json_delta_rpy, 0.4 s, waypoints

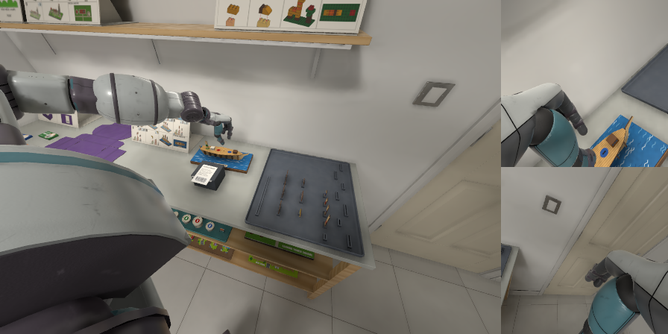R 648 -246 495, 0 0 -100, 100 0 0, 119, tips 21 -14 152, 30 130 154, 6 130 155. L 553 657 164, 11 1 -99, -96 -25 -11, 14, tips 21 -34 153, 23 -82 155, 9 -54 93. Base. Head 48 44. Camera 175 61 639, 49 53 -69, 74 -68 0

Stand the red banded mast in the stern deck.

{"right": {"position": {"x": -0.2, "y": -0.6, "z": 1.0}, "rotation": {"roll": 0.1, "pitch": -0.1, "yaw": 0.0}}, "left": {"position": {"x": 57.3, "y": -140.7, "z": -9.4}, "rotation": {"roll": -0.1, "pitch": 0.4, "yaw": -16.6}, "thumb": {"thumb_x": 0.2, "thumb_y": 0.2, "thumb_z": 0.0}, "index": {"index_x": -0.2, "index_y": -0.2, "index_z": 0.0}, "middle": {"middle_x": -0.2, "middle_y": 0.0, "middle_z": -0.3}}, "base": {"forward": -0.1, "left": -0.1, "turn_left": 0.0}}
